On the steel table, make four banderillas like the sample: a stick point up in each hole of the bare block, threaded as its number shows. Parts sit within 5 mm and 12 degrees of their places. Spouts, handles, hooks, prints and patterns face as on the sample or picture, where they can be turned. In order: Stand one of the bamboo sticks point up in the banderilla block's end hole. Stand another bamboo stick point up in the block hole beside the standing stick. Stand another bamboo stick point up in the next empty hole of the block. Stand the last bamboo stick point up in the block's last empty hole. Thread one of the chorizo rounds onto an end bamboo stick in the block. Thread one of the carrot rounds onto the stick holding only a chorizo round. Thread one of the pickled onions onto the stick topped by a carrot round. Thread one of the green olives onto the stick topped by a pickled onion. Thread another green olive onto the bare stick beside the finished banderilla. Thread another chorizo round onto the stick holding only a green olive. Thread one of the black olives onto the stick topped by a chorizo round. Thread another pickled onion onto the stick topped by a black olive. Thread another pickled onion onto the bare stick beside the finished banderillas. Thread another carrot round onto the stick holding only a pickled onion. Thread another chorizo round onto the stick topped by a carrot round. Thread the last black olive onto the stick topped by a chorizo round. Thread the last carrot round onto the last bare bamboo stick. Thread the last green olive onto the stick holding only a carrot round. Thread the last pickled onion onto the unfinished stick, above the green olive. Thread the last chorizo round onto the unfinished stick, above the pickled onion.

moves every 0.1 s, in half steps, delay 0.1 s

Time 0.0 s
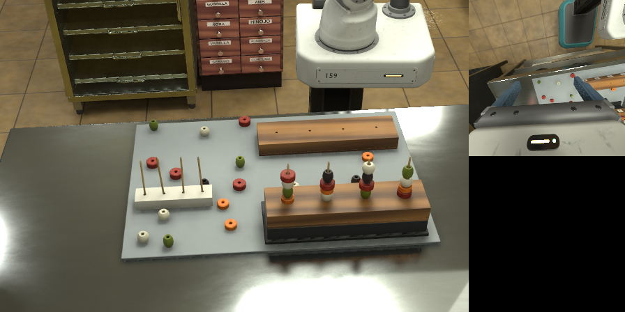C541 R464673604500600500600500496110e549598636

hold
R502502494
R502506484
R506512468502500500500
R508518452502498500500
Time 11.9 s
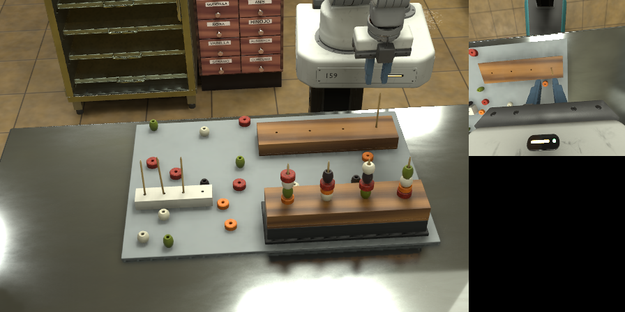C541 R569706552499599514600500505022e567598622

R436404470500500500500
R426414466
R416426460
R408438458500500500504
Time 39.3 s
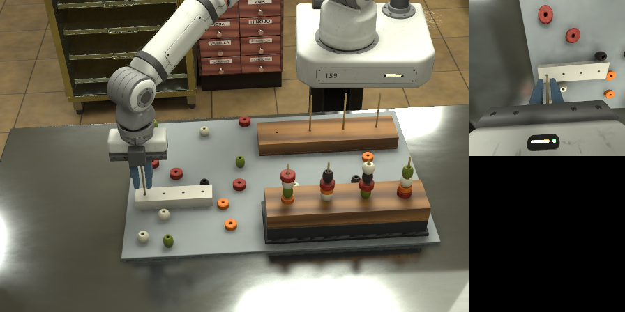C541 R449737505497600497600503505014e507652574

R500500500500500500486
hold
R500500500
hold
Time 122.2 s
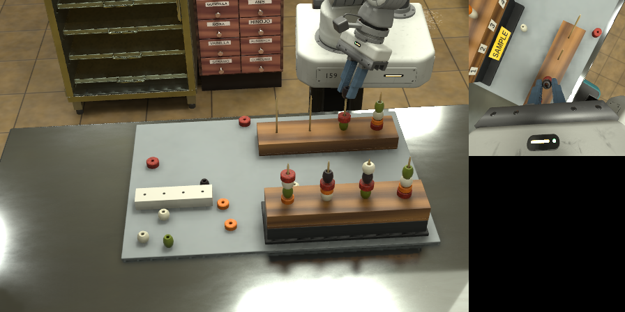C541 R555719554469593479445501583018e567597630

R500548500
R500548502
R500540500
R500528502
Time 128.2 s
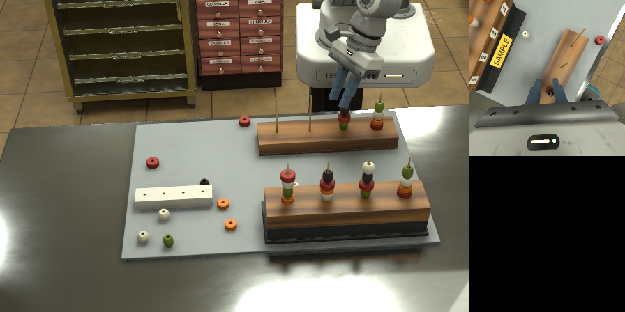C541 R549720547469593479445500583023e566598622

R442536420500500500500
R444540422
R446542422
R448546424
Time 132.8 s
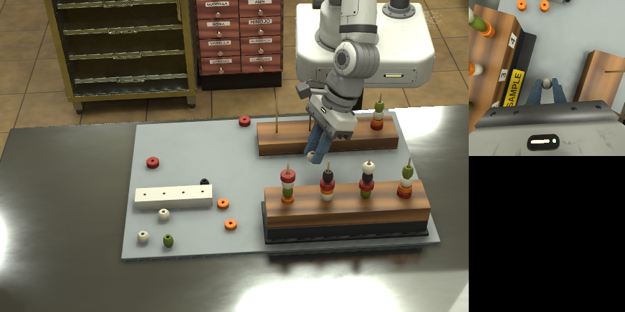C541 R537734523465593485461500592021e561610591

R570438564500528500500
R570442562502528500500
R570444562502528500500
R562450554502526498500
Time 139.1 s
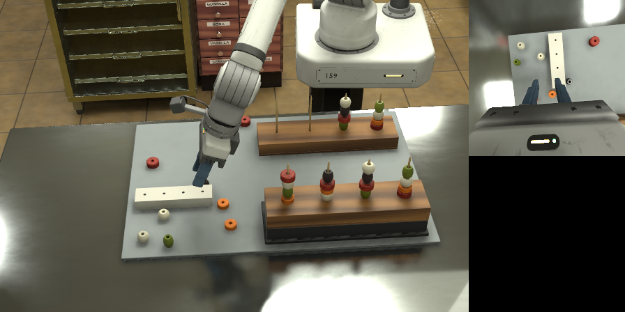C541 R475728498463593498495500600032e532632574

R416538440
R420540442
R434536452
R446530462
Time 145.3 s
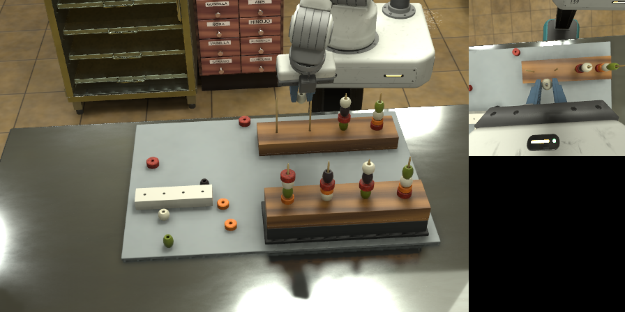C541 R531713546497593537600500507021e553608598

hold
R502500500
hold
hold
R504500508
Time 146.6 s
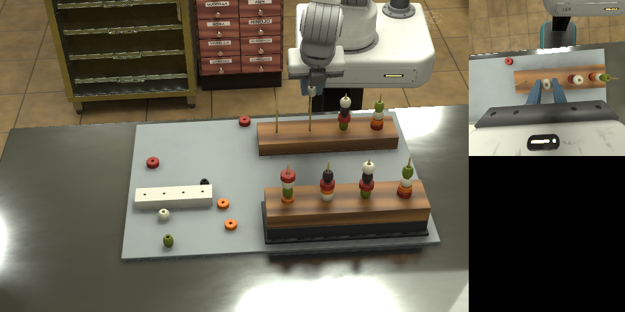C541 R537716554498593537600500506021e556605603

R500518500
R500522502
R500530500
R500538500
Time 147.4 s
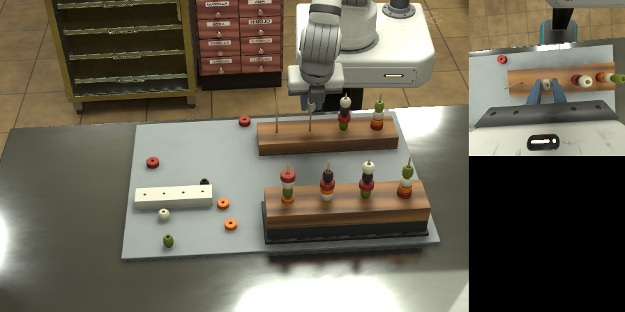C541 R537727554498593537600500505021e554608596

R500556500
R500548502
R500538502
R498528500
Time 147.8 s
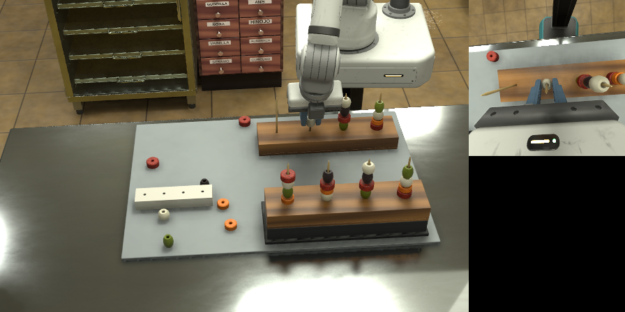C541 R537737554498593538600500505021e552612590

R498518500
R500512500
R500508500
hold
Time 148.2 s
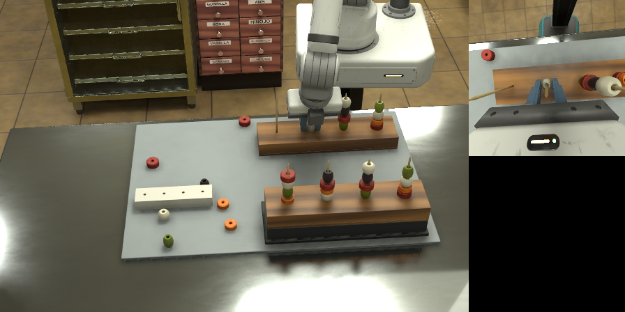C541 R537740554498593537600500505021e552614588

hold
R500504500
R500502500500500500511
R500500500
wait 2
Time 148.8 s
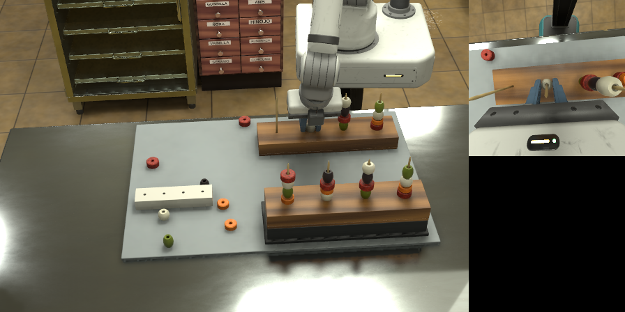C541 R537741554498593538600500505027e552614588

hold
R500488500
R500474500
R498454498
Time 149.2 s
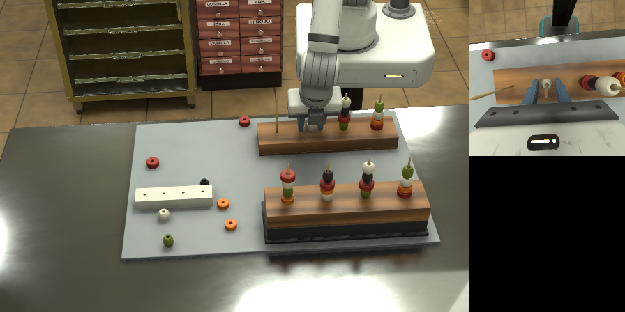C541 R537739554498593538600500505032e552613588

R498438498
R494416494500498500500
R490400490500494500500
R480392480500488500500
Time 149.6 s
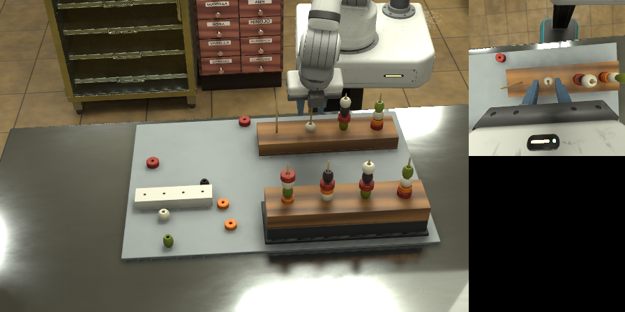C541 R536726553497593537600500506032e554609595

R468398468500480500500
R452418450500476500500
R438442434500474500503
R426478422502474500500
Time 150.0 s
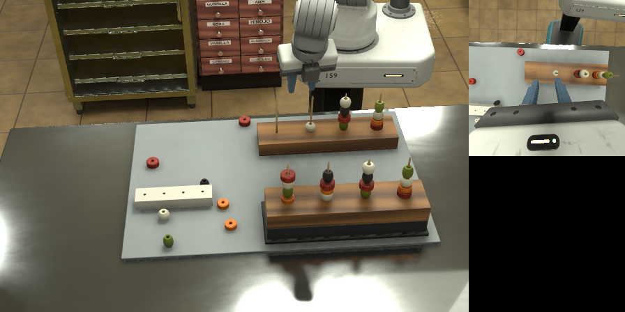C541 R529707545493593536598500520032e555605602

R422510418502474500500
R422536420500474500500
R426552422500474500500
R430562426500474502500
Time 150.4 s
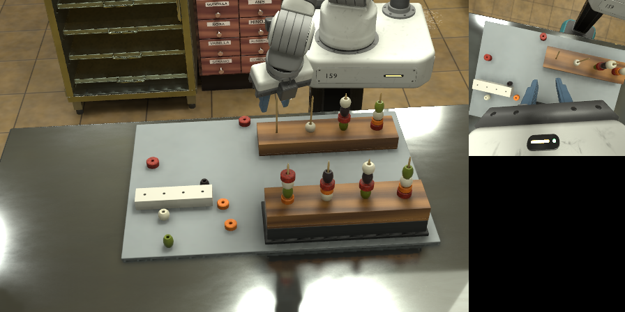C541 R514709529487593535593499537035e549613590

R434570430500474502500
R436576434498474500500
R438580436498476500500
R442582440498476500500
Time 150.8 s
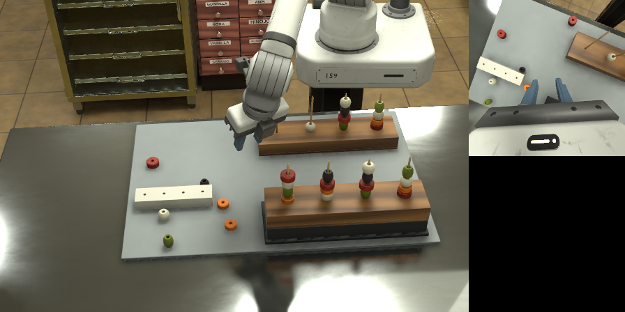C541 R501722516481593532585499552035e541625576

R448582442498476500500
R458572454498478500500
R466562466498482502500
R478544478500488502500
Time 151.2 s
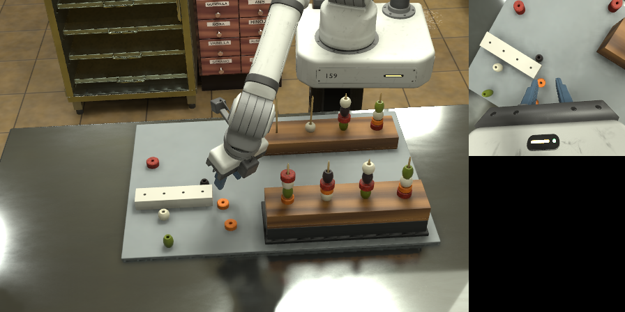C541 R491737505477593529576499565035e535639566

R488530488500492500500
R496516494
hold
hold
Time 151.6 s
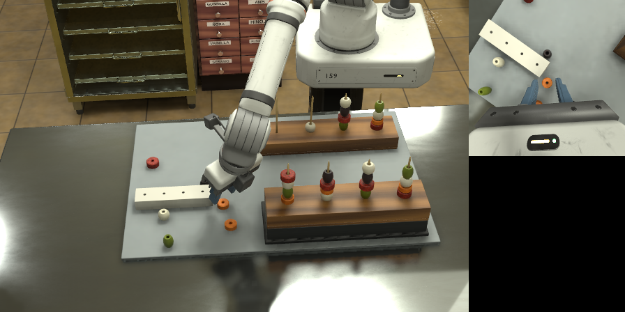C541 R488743503475593528573499568035e533645563

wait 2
R500504500
R500510500
R500518500498500502500
R500520500
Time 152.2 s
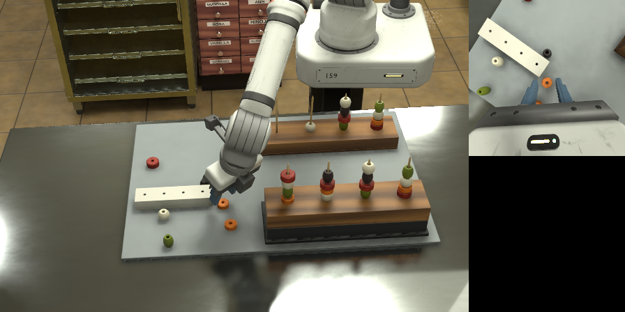C541 R489744503475593528573499568035e533645563

R500520500
R500516500
R500512500
hold
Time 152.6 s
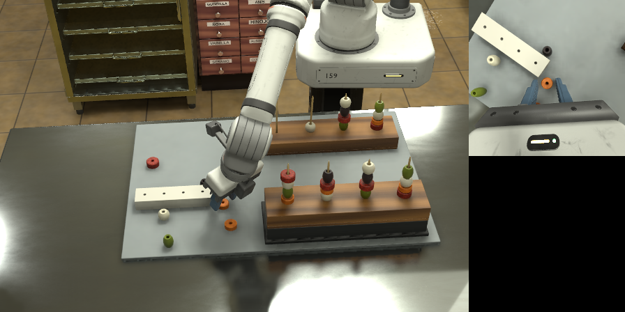C541 R489747503474593527573501568035e533647562

R500502500
R500500500500500500477
hold
hold
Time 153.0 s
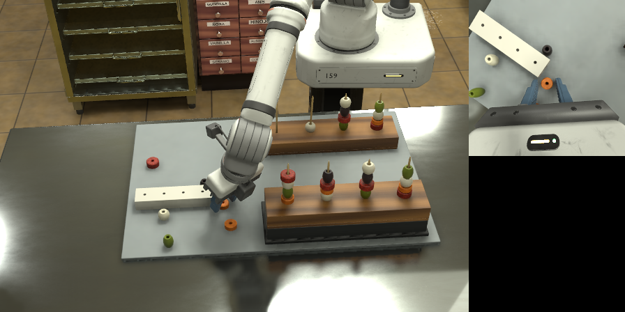C541 R489748503474593527573501568035e533647562

hold
hold
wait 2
R502490502
R504478506500502500500
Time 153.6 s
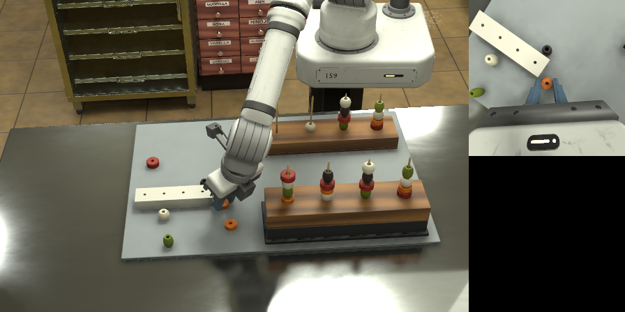C541 R489748503474593527573501568023e533647562

R516466518500510500500
R528460530500518500500
R544452546500528500500
R554446560502534498500
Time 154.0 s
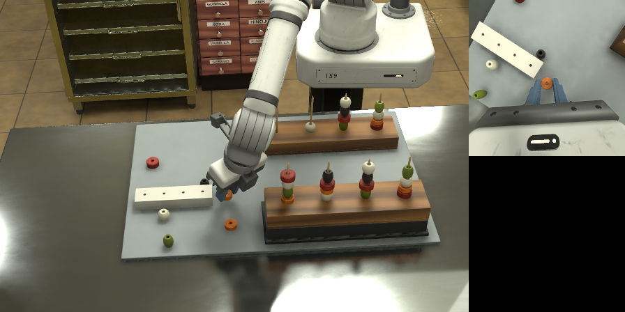C541 R491743506476593528577501564023e535642564

R562444568502538498500
R566446570500540498500
R568448572500542500500
R568448572502542500500
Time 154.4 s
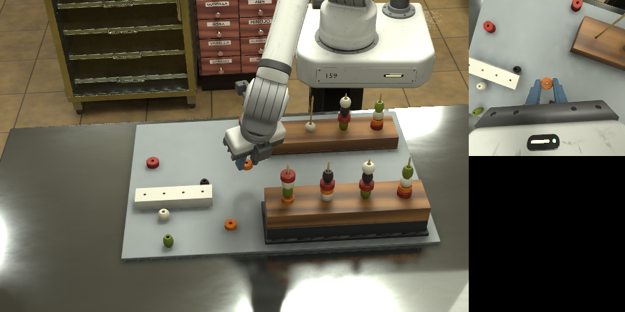C541 R503732518484593533590500543023e540629573

R568448572502540500500
R568450572502540498500
R566452572500540498500
R564454568500538498500
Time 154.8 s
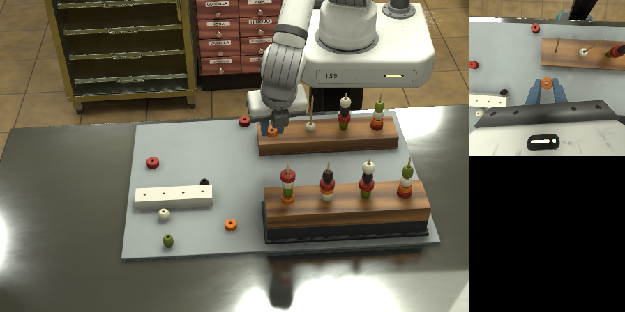C541 R516722533493593536599501516023e545617585

R556460558500532500500
R546468548502526500500
R530480532502518498500
R518486520502512498500
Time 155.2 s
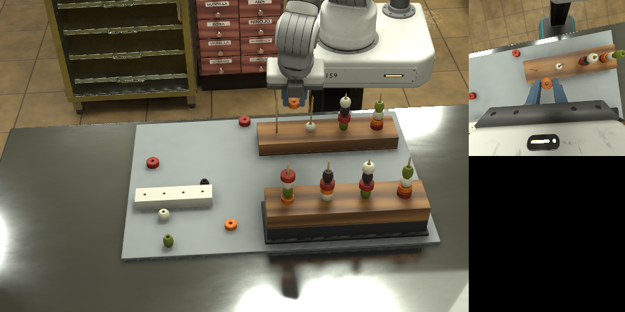C541 R528714545502593537600501493023e550609596

R510494510
R504496504500502500500
hold
R500500500
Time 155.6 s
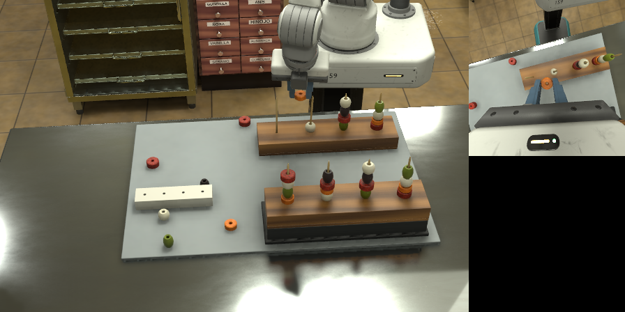C541 R530713547505593537599500488023e551607599

hold
R500500500
hold
hold
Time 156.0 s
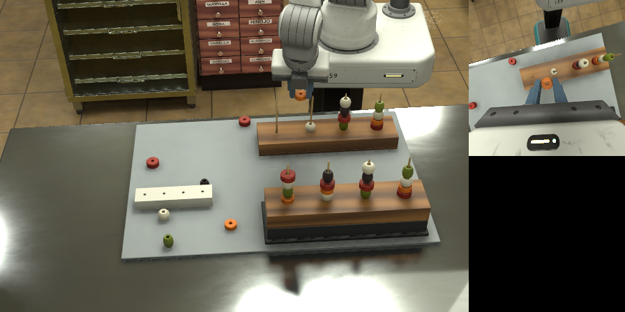C541 R530713547505593537599500488023e551607599

hold
R508500508
R518502514
R528504522
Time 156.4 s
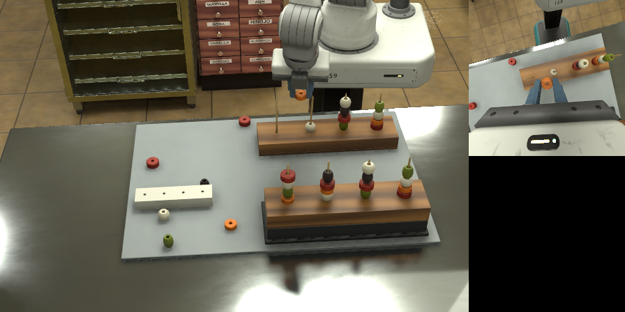C541 R531713548505593537599500488023e552607599

R532508526
R526510522
R518510514
R510512506
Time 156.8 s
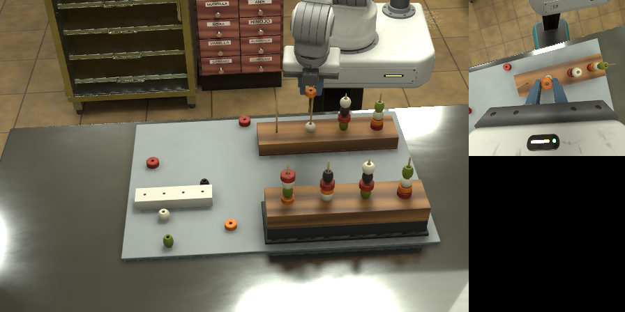C541 R537714552504593537599500488023e554605603

R504514502
R500516500
R498518500
R498526502
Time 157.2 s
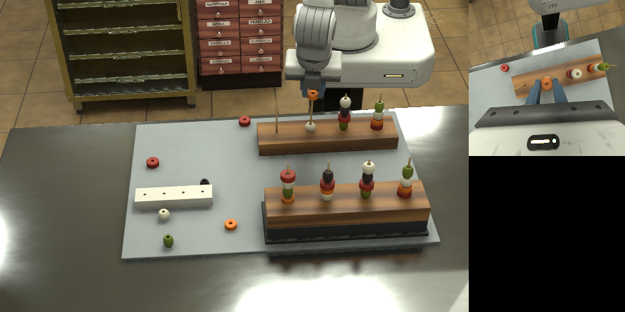C541 R537717553505593537599500488023e554605602

R498536502
R498550502
R496560500
R496566500
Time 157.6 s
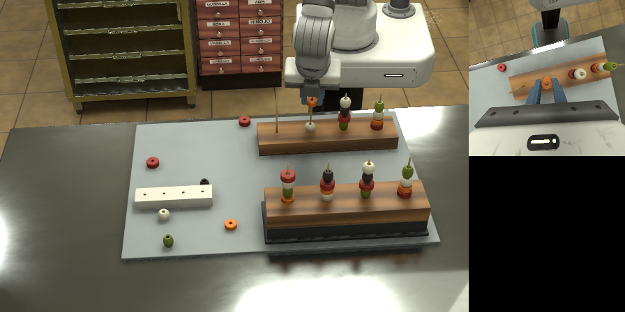C541 R537723553505593537599500488022e553607599

R496564500
R498558502
R500550502
R500538502
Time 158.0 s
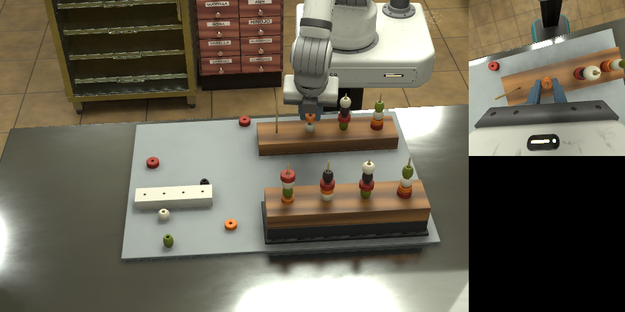C541 R537733553505593537599500488022e551611592

R500526500
R498516500
hold
hold
R500508500
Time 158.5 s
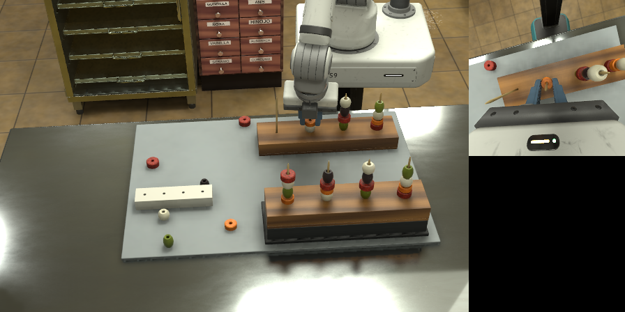C541 R537736553505593537599500488022e550612590

R500502500498500500511
hold
hold
hold
R498496500
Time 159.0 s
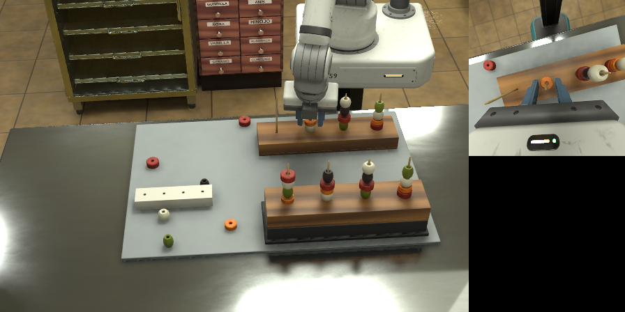C541 R537736553505593537599500488033e551612591

R500488500
R500476500
R500456500
R498438500
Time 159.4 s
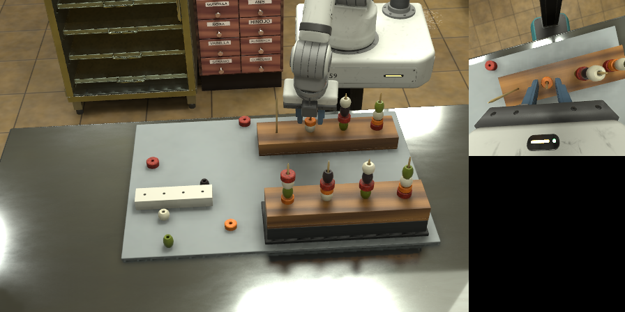C541 R537734553505593537599500488033e551611592

R494418500
R490404500500502500500
R482394498500512500500
R474392496502522500500
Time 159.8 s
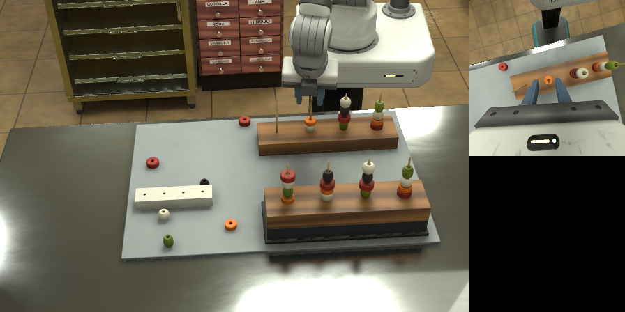C541 R536719553505593536599500488033e553606601

R458398492502530500500
R442408488502532500500
R422430484500534500500
R406454482500534500504
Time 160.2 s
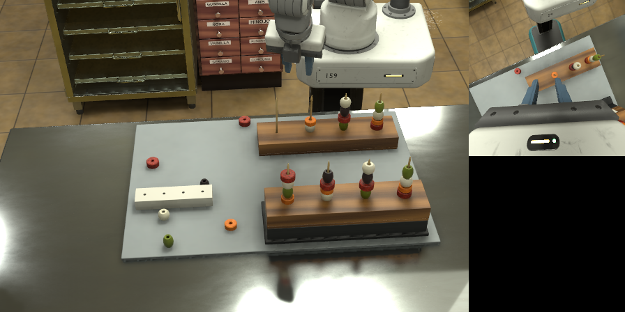C541 R528698551511593535595500470033e552603608

R394484480502534500500
R392508478502532500500
R394530478500532502500
R398544480500534502500
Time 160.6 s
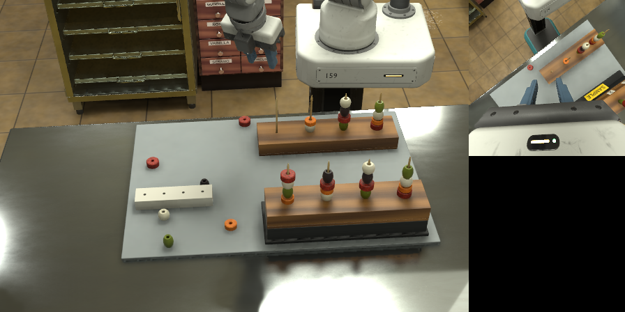C541 R508693547519593532586500449037e542607603

R402554482500534502500
R404562482500532500500
R408566482500532500500
R412568482500534500500
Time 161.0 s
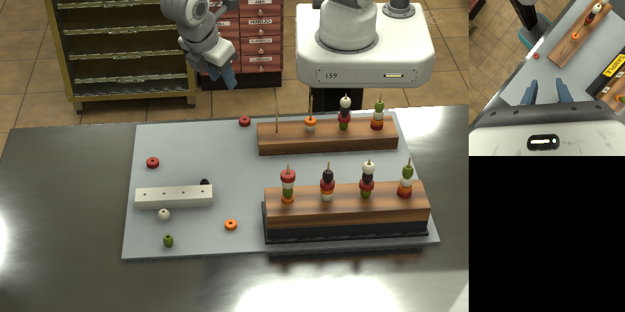C541 R488703544526593527572500431037e528616596

R414572482500534502500
R416574484498532502500
R420578484498532502500
R422578484498532502500
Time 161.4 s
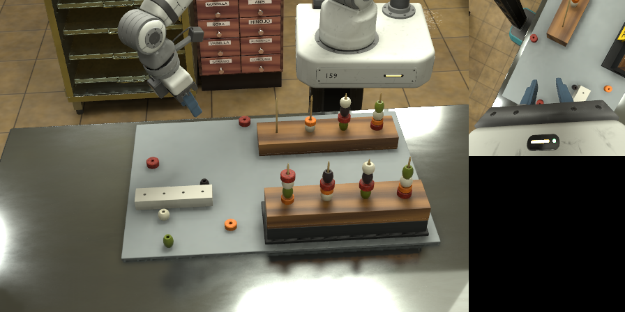C541 R471717540532593521554500416037e513629590

R426580486500532500500
R432578488500532500500
R444568490500526502500
R456556490498522502500
